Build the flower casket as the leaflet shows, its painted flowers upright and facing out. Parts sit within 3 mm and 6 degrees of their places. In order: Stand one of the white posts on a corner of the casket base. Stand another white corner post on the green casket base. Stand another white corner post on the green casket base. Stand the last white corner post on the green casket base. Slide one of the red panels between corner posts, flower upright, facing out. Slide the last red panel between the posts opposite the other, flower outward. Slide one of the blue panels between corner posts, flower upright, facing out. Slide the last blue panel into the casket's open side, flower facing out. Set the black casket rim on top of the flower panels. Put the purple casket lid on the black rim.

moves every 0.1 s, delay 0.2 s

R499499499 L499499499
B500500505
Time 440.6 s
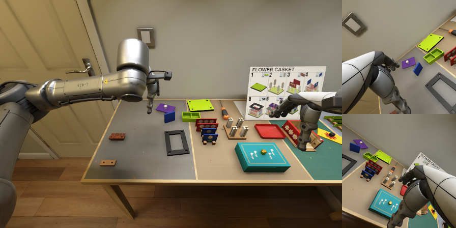C541 R581571317500600500509500600104t509490633i525612635m507613635r489613631e651547251 L483580365500600500491500400104t509510633i525388635m507387635r489387631e395555329

B499500518
B498500536
B498500551
B497500560
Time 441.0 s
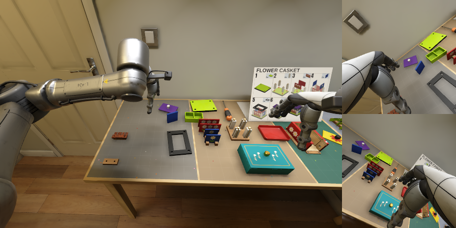C541 R581571317500600500509500600104t509490633i525612635m507613635r489613631e650547251 L482580365500600500491500400104t509510633i525388635m507387635r489387631e394555329

B497500564
B497500563
B498499556
B498499544
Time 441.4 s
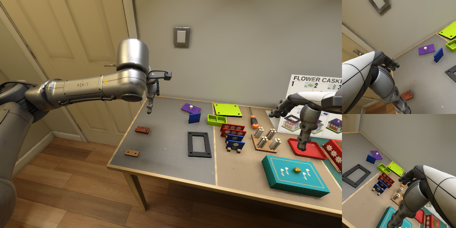C541 R581571317500600500509500600104t509490633i525612635m507613635r489613631e652547247 L483580365500600500491500400104t509510633i525388635m507387635r489387631e397555331

B499500527
hold
hold
hold
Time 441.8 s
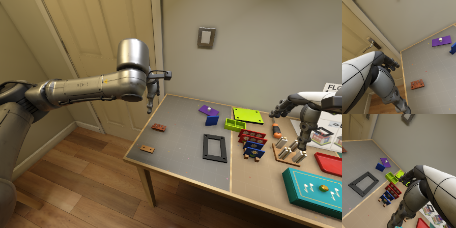C541 R581571317500600500509500600104t509490633i525612635m507613635r489613631e651547251 L483580365500600500491500400104t509510633i525388635m507387635r489387631e395555329

hold
hold
hold
Ri499500500m500497500
Ri497500500m499479497r499486501
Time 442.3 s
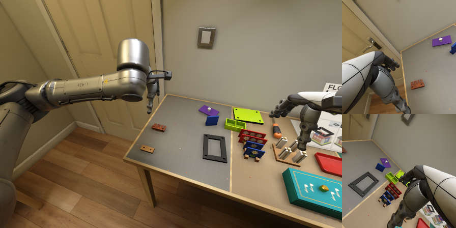C541 R581571317500600500509500600104t509490633i525612635m507613635r489613631e651547251 L483580365500600500491500400104t509510633i525388635m507387635r489387631e395555329

Ri494500500m499449481r499458493
Ri493500499m500442455r500436464
Rm501462452r501451446
Rm501487468r502477456
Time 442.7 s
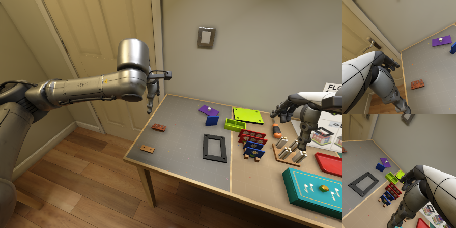C541 R581571317500600500509500600080t509490633i519612635m505559613r487565620e651547251 L483580365500600500491500400104t509510633i525388635m507387635r489387631e395555329

Rm501499489r501496480
Rm500500496r501499493
Rr500501495
R501500500t501505501i500492502m500500499r500501496 L494499500
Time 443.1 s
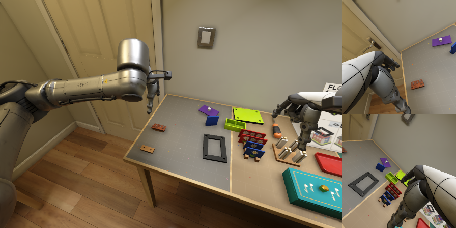C541 R581571317500600500509500600074t509490633i517612634m507547581r489543575e651547251 L483580365500600500491500400104t509510633i525388635m507387635r489387631e395555329

R506504503500501500500t501508501i499488502 L483499502
R511508507500503500500t502510500i500487501 L470499504
R516512511500504500500t502510500i500489500 L459500506
R521515513500504499500t502510500i500490500 L452500508
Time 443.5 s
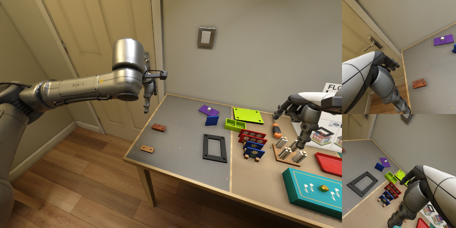C541 R584573319500600500511501599059t510498634i516600636m507547580r489544572e651547249 L476580367500600500491500400104t509510633i525388635m507387635r489387631e389555326

R524517514501504499500t502510500i500490500 L450499508
R524518515501504500500t502510500i500490500 L454499507
R524518515500505500500t502510500i500490500 L464499506
R525518516500505499500t502510500i500489500 L475499504
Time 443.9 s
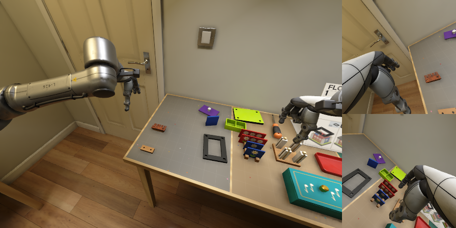C541 R596581327499600500517501598038t512513634i516585636m507547580r489544572e653550243 L454580371500600500491500400104t509510633i525388635m507387635r489387631e373554314

R525518516501505499500t502509500i500494500 L488500502
R525518515501505499500t501508500i500494499
R525518515501505500500t501503500i500498499e499514500
R524518516501505500500t500504499i501489498m500500499r500500499e499517502
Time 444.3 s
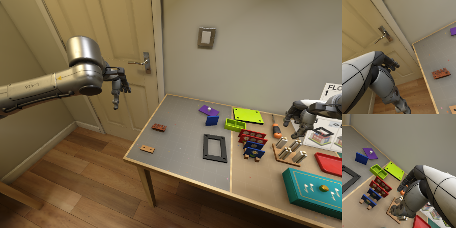C541 R605589333500600499524501597023t514523634i517577636m507547580r489544572e653554241 L450581372500600500491500400104t509510633i525388635m507387635r489387631e369554309

R524518516501505499500t500499500i500501500m500500501r500500499
R524517515500504499500t500501501i499501501m500500501r500499500
R524517515500504500500t500507499i500495499m500500499r500500499
R523518515501505499500t502523494i503477493m500500497r500501497
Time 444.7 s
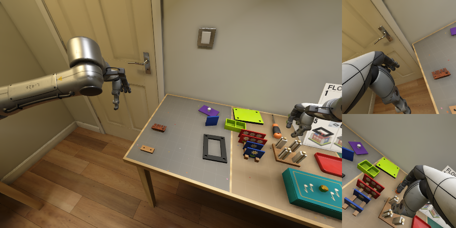C541 R616597340500600499530501595020t514524634i517574635m507547581r489543571e652560241 L450581372500600500491500400104t509510633i525388635m507387635r489387631e369554309

R521520514501504499500t500501500i500501500m499500500r500500501
R517521511501503500500m500500502
R511523507501503500500t498489503m500500502
R506523504i499505501
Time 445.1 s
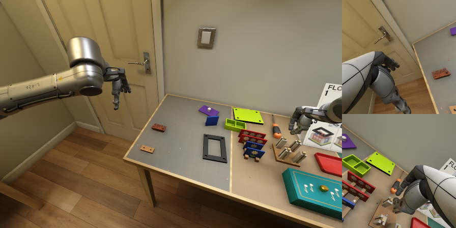C541 R626606346500600500536501593011t515531633i517569634m506547580r489543571e652565242 L450581372500600500491500400104t509510633i525388635m507387635r489387631e369554309

R503518501e497515502
R501512499
R499505499
hold
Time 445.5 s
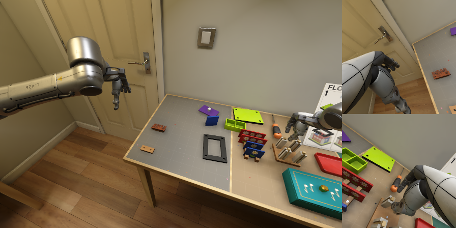C541 R628615347500600500537500593017t515527634i516574635m507547581r489543572e651570242 L450581372500600500491500400104t509510633i525388635m507387635r489387631e369554309

hold
L499499499
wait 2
R499498498 L498499498
R499497498 L498498498
hold
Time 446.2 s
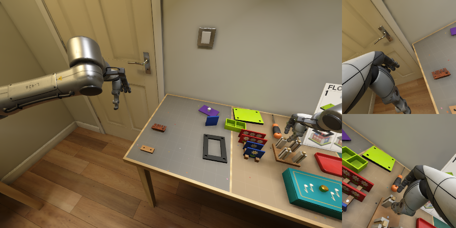C541 R628615347500600500537500593017t515527634i516574635m507547581r489543572e651570242 L450581372500600500491500400104t509510633i525388635m507387635r489387631e369554309

hold
hold
R499505500500499499500
R498510501500497499500
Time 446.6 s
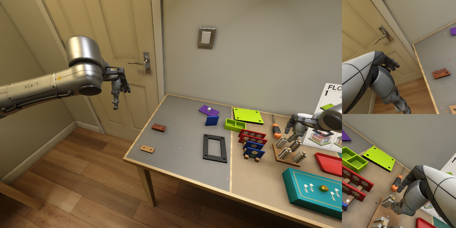C541 R628615347500600500537500593017t515527634i516574635m507547580r489543572e651570242 L449580372500600500491500400104t509510633i525388635m507387635r489387631e369554309

R498514500
R499516499
R499516499
R500514499500500500500
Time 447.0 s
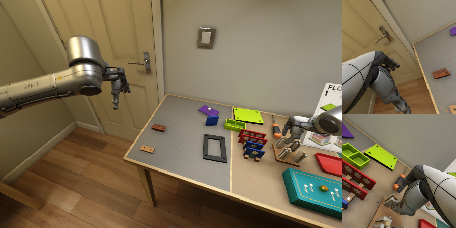C541 R628621348501600500535500594017t515527634i516574635m507547581r489543572e650573242 L449580372500600500491500400104t509510633i525388635m507387635r489387631e369554309

R500507499
R499501499
hold
hold
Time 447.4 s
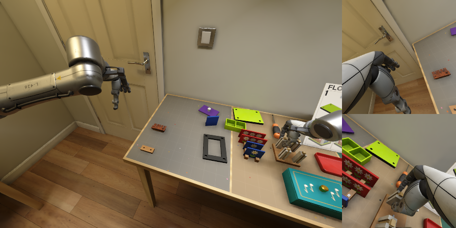C541 R628625348501600500535500594017t515527634i516574635m507547580r489543572e650575242 L449580372500600500491500400104t509510633i525388635m507387635r489387631e369554309

Rt501504500i500499500
Rt501507500i500496500
Ri500496500
Rt501505500i500495500
Rt501504500i500495500
Rt501504500i500495500
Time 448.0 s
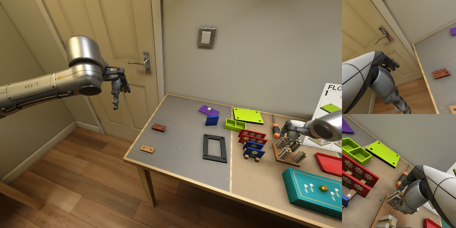C541 R628625348501600500535500594009t516534634i517570635m507547580r489543572e650575242 L449580372500600500491500400104t509510633i525388635m507387635r489387631e369554309

Rt500501500i500499500
Rt501505498i501495498m500500498r500500498
R500497499t501509497i501492497m500500496r500500497
R500486499t501509497r500500497
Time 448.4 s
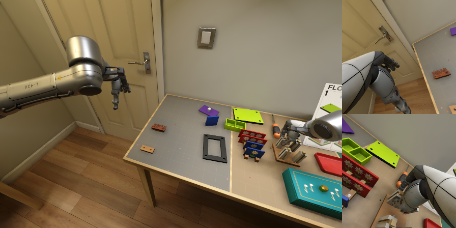C541 R628625348501600500535500594007t516535635i517568636m507547580r489543572e650575242 L449580372500600500491500400104t509510633i525388635m507387635r489387631e369554309

R499472499t501509498i501492498m500500497r500500497e502489504
R498458500t500508498m500500497r500500497e502483508
R497452502500502500500t500508498m500500497r500500497e501482513
R493457511500510500500t500508498m500500497r500500497e497489527
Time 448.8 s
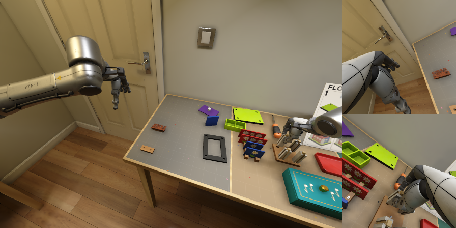C541 R628614348500600500535500594005t516536634i517567635m507547576r489543567e651570243 L449580372500600500491500400104t509510633i525388635m507387635r489387631e369553309

R487470521499518500500t500508498m500500497r500501497e490502545 L499500499
R482484530499524500500
R479495534500528500500t500508498m500500497r500501497
R478499535500530499500t500508498m500500497e472507565
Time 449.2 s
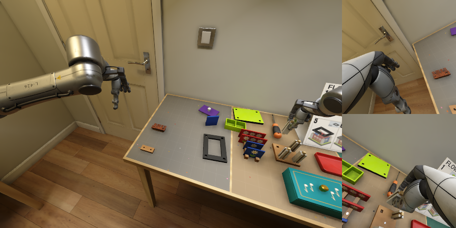C541 R623601356500600499556501583005t516536634i517567635m507547572r489544563e648568259 L449580372500600500491500400104t509510633i525388635m507387635r489387631e369554309

R478499535500530499500t500508498m500500497r500501498e471493562
R477498535501529499500t500508497m500501498r500502499e469482559
R478498535501529498500t500509497e465477557
R479499534500529499500t500508498e460477555
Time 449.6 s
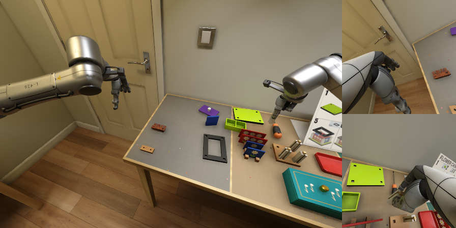C541 R616601370499600499583501556005t516536634i517567635m507548569r489545561e637566284 L449580372500600500491500400104t509510633i525388635m507387635r489387631e369553309

R479499535500529499500e455478552
R479499535500528499500e450477549
R479500534501528499500t500508498e446476545
R481505530501526499500t500508498e443481539 Le500497501
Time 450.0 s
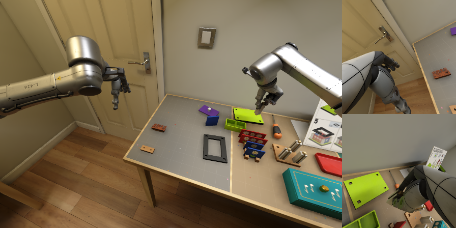C541 R606601387500600498600500510006t516536634i517567635m507549568r489546560e619556307 L449580372500600500491500400104t509510633i525388635m507387635r489387631e369553308

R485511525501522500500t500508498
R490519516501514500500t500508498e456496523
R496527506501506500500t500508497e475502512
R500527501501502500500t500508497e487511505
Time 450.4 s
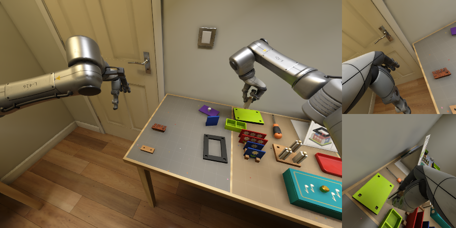C541 R600604398500600499598500479006t516536634i517567635m507549568r489546560e598550320 L450581372500600500491500400104t509510633i525388635m507387635r489387631e369553308

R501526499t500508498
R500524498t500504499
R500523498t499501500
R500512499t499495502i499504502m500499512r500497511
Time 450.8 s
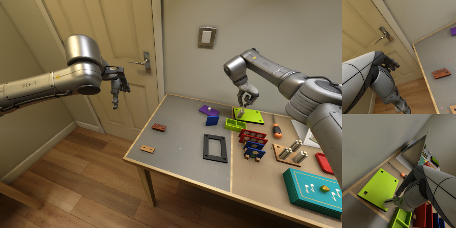C541 R600617399500600499597500475000t518544632i518560633m507548568r489546560e595555322 L449580372500600500491500400104t509510633i525388635m507387635r489387631e368552308

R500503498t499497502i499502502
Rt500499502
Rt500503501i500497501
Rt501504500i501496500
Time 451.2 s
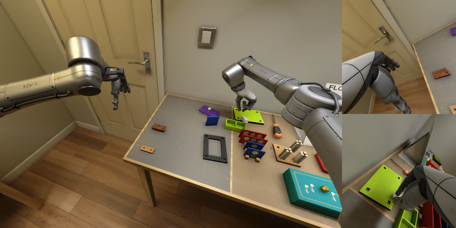C541 R600621399500600499597500475000t517541634i517562635m507547579r489543571e595557321 L449580372500600500491500400104t509510633i525388635m507387635r489387631e369552308

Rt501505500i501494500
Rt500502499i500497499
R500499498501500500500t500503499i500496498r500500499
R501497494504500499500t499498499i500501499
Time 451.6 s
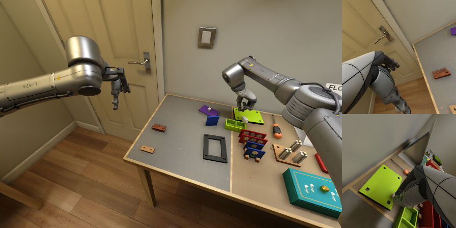C541 R600621399500600499597500475000t517544635i518558636m507547580r489543571e595557321 L449580372500600500491500400104t509510633i525388635m507387635r489387631e369552308

R502496490508500498500t498490500i499510500r499500500
R503495487511500497500t497484500i498515500r500500501
R503495487512501497500t498486500i499513500
R502496487512501498500
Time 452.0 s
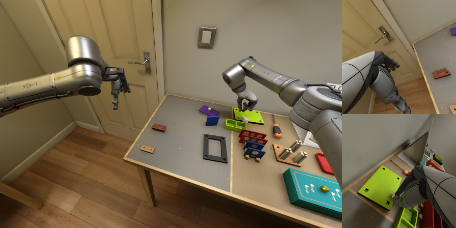C541 R600620396503599510597499476006t516535634i517566635m507548580r489543571e604557317 L449580372500600500491500400104t509510633i525388635m507387635r489387631e369552308

R501496487512500498500i500503500
R502498487511500497500
R502500488510501497500
R502501489510501498500
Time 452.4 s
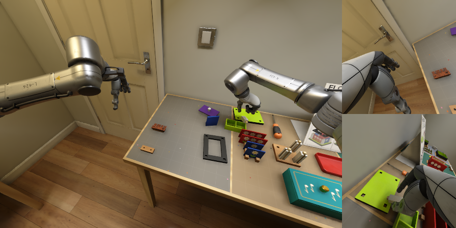C541 R601618392508596528597499475017t515527634i516574635m507548580r489543572e614557310 L449580372500600500491500400104t509510633i525388635m507387635r489387631e369552308

R501502490510500498500e510501492
R501502490510500497500e508496494
R502502489509500497500e508495494
R501503490508500498500e507501494
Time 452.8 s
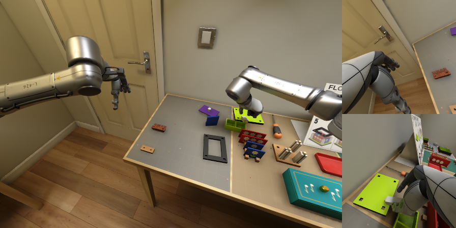C541 R602619389512591541597499474017t515527634i516574635m507548580r489543572e620557306 L449581372500600500491500400104t509510633i525388635m507387635r489387631e368553308

R501502492508501498500
R501501495
R501500497
R500499498500500500500
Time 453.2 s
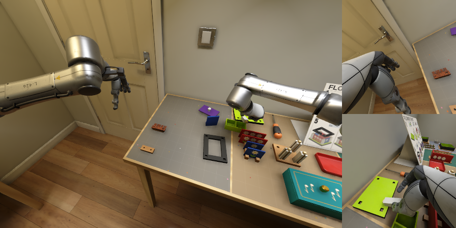C541 R602620386515584552596499474017t515527634i516574635m507548580r489543572e622557303 L449580372500600500491500400104t509510633i525388635m507387635r489387631e368552308

hold
R500500499
R501507500500498501500
R501515500501497502500
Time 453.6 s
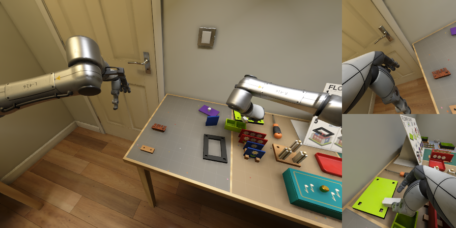C541 R602620386515584552596499474017t515527634i516574635m507548580r489543572e623557303 L449580372500600500491500400104t509510633i525388635m507387635r489387631e369552308

R501518499
R500517499
R500511499
hold
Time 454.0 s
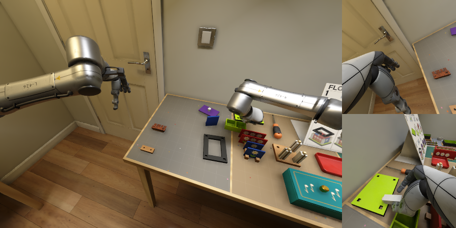C541 R602628386512584553597501476017t515527634i516574635m507548580r489543572e623560303 L449580372500600500491500400104t509510633i525388635m507387635r489387631e368552308

hold
hold
Rt501503500i500498500
Rt501505500i500496500
hold
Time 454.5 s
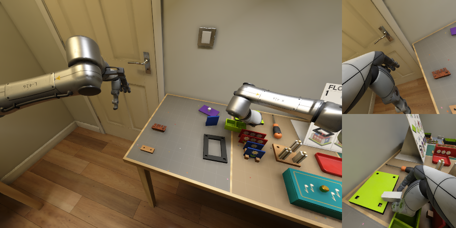C541 R603629386512584553597501476017t515528634i516573635m507548580r489543572e623561303 L449580372500600500491500400104t509510633i525388635m507387635r489387631e369552308

Rt501504500i500496500
Ri500496500
Rt500503500i500496500
Rt500503500i500496500
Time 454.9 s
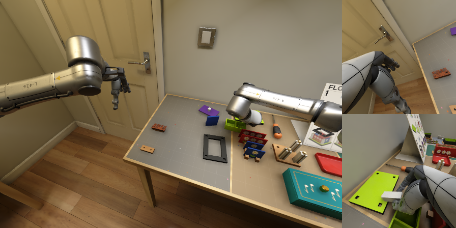C541 R603629386512584553597501476009t516533634i517569635m507547580r489543572e623561303 L449580372500600500491500400104t509510633i525388635m507387635r489387631e369552308

Rt500499500i500499500
Rt500503499i501496499r500500499
Rt500508498i501492497m500500496r500500497
R500492499t501508498
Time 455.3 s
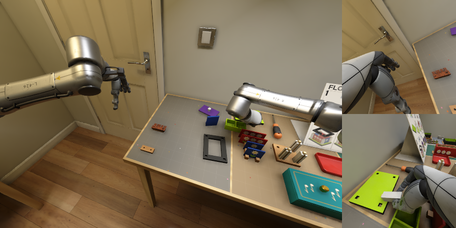C541 R603629386512584553597501476008t516533634i517567636m507547580r489543571e623561303 L449580372500600500491500400104t509510633i525388635m507387635r489387631e369552308

R500480499t501508498i501493498r500500497
R500471500497496501500t500508498m500500497r500500497
R501467502492490501500t500508498m500500497r500500497
R501472505488484501500t500508498m500500497r500500497
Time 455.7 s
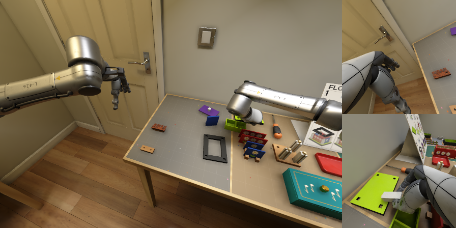C541 R602622386511585551598501478006t516535634i517566635m507548575r489544567e624557302 L449580372500600500491500400104t509510633i525388635m507387635r489387631e369552308

R500486507484480501500t500508498m500500497r500501497
R499496509482477500500
R500498509483476498500t500507498m500500497r500501497
R499497508483476497500
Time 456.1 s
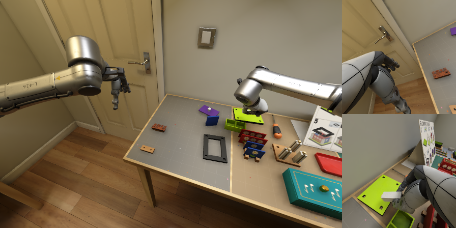C541 R602615388499594535600500502006t516535634i517566635m507548572r489544564e625550301 L449580372500600500491500400104t509510633i525388635m507387635r489387631e369552308

R498498508483477495500t500507498m500500497r500501498
R497498508484477493500
R496499508484476492500
R496499508485476491500t500507498m500501499r500501499
